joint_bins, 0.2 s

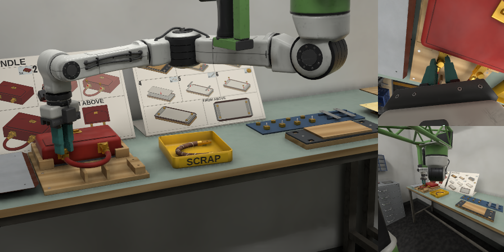R joints -24 90 -92 68 90 -88 -106, 737 521 57, 0 0 -100, 33 -95 0, 20. Torso joints 290. Base. Camera -758 1048 563, 82 -50 -28, -53 -85 -4

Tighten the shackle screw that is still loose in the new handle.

128 128 128 128 128 128 128 1 128 128 128 128
